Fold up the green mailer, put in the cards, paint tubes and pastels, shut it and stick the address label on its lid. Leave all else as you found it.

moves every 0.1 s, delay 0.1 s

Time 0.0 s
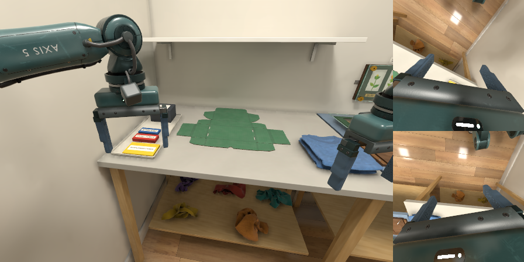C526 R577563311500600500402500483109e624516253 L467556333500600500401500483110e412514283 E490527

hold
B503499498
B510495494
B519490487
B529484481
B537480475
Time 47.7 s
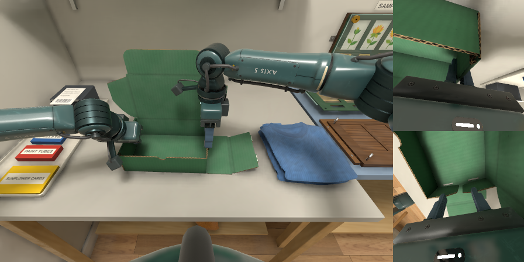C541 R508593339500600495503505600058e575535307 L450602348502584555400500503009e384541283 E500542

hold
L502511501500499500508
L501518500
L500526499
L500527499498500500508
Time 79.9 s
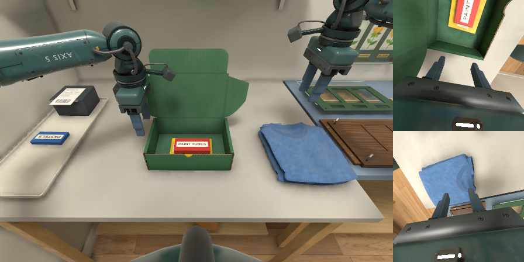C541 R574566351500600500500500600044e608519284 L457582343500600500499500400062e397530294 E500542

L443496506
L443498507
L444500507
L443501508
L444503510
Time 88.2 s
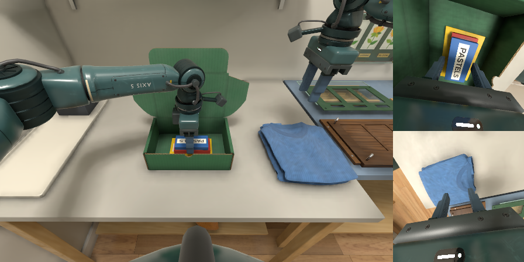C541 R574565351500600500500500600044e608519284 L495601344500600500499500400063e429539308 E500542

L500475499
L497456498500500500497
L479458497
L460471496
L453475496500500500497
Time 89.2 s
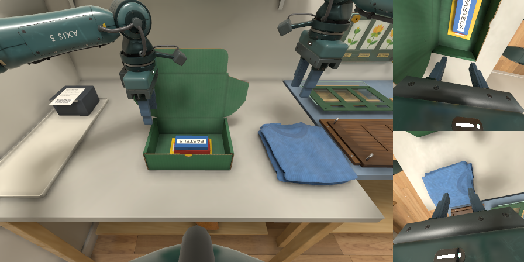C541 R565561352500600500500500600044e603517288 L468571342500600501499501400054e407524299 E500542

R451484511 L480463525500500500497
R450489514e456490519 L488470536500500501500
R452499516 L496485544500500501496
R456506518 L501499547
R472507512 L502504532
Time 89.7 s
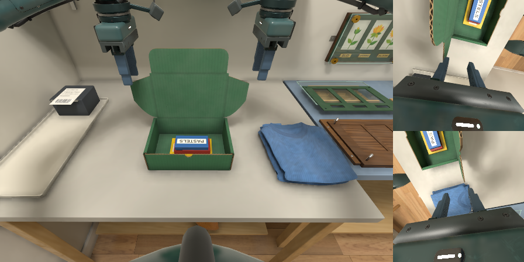C541 R535555360500600500501500600044e576512300 L458553360500600500499500400044e419518302 E500542

R491503504
R500499500 L501500501
hold
R500502501 L500503501
R500512502 L500512500
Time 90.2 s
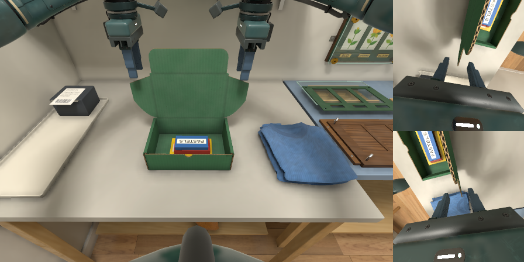C541 R531556362500600500500500600044e574513301 L459554365500600500499500400044e421519303 E500542

R501523503 L500523500
R501521502 L500522500
R500512501500500500494 L500512500500500500494
R500504500 L500504499
hold
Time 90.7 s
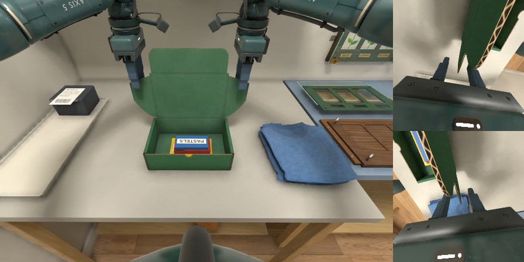C541 R531564363500600500500500600039e575517302 L459562365500600501499501400040e419523303 E500542

R500500500499500500494 L500501500500500500494
hold
R500500500500500500494 L500500500500500500494
hold
R500500500500500500494 L500500500499500500494
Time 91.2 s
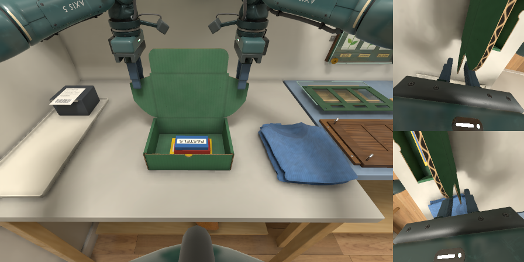C541 R531564363500600500500500600026e575517302 L459563365500600501499501400025e419523303 E500542

hold
R500500500500500500494 L500500500500500500494
hold
R500500500500500500495 L500499500500500500496
hold
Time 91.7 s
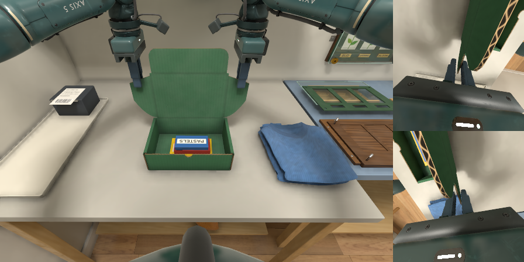C541 R531564363500600500500500600013e575517302 L459563365500600500499500400013e419523303 E500542

R500500500500500500497 L500500500500500500497
hold
L500500501500499500497
hold
R500500500500500500497
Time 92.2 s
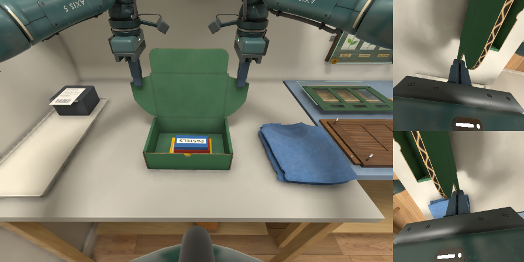C541 R531564363500600500501500600002e575517302 L459562365500600500499500400002e419523303 E500542

R500500499501502500500 L500501499501499500504
R499500494500512500500 L500501494501488500500
R498500489500524500504 L501501489500476500500
R497500488500530500500 L502501488499470500500
R496500488499531501500 L503500488499468500500
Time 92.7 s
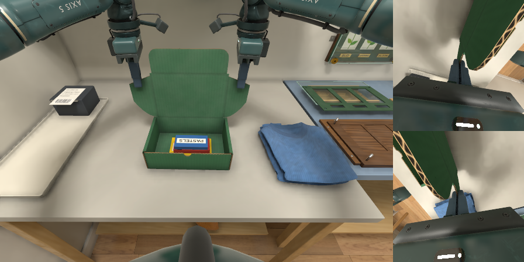C541 R530564360500600501525499597002e578515301 L459562362500600501523501403002e415522302 E500542

R495500490499532501500 L505500490499468500500
R493500491499532500500e500493497 L506500491499468500500
R492500491499532500500e498491497 L507500491500468500500
R491500492499532501500e497492498 L508500492500469501500
R490500493499532501500 L510500493499469500500
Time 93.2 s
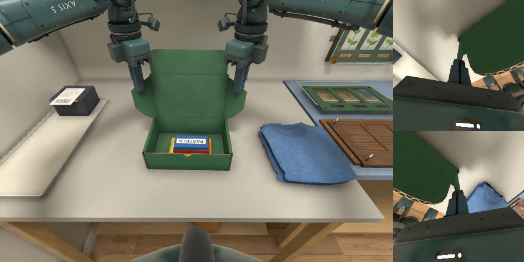C541 R528565355500600501575499566002e579512299 L462563357500600501574501433002e413521301 E500542

R490500494499531501500 L511500494499468500500e505494500
R489500496499531501500 L511500495499468500500e506492500
R488500497499531501500 L512500496500469500500e506495501
R488500498499531501500 L512500498500469500500
R488500498500530501500 L512501499501471499500
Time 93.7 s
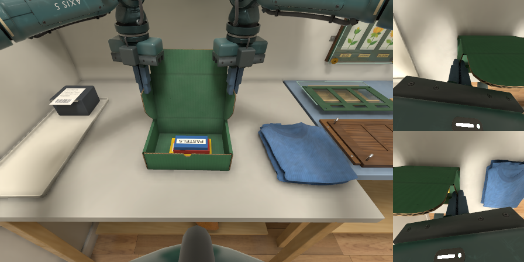C541 R523565353500600501599499512002e575509299 L467562355499600500599501487002e416518301 E500542

R492503492506520501500 L509504493507481499500
R496507485515507501500 L505507485516493499500
R498510481519500501500 L502510482520500499500
R498511481519499500500 L502511482520501500500
R498513483519500500500 L502513483519501500500
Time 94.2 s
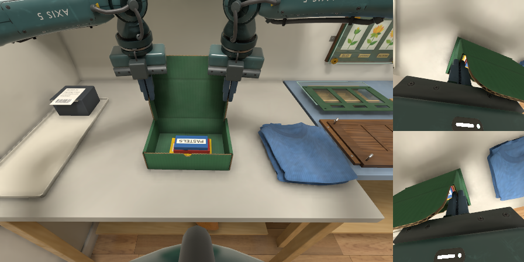C541 R520567346501597524599502488002e584502292 L469565349499597524599498510002e404517295 E500542

R499514483519499500500 L502514483519501500500
R499516484518499500500 L502515484519501500500
R499517485519499500500 L502516485519501500500
R499519487519499500500 L502517487519502500500
R499520488518499499500 L502518489519501500500e496508501
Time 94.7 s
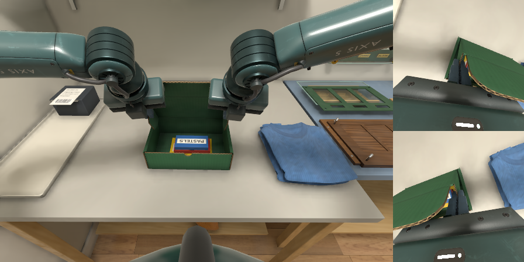C541 R520575338501581559599506490002e585498289 L469573340499581558599494509002e396520291 E500542

R500521490519499499500 L502519490520501500500
R500520491518499499500 L502518492519501500500
R499514494511499500500 L502511495512501500500
R498506498 L501504498
R498502500500499500500
